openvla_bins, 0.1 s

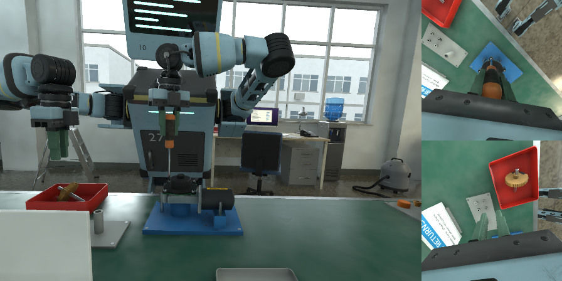R -393 35 554, -4 99 14, -3 -14 99, 19. L -125 -27 637, -4 99 14, 85 -4 52, 29. Base. Camera 318, 4 -99 -15

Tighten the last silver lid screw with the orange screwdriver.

128 128 128 128 128 128 44 129 128 128 127 168 134 1 128 128 128
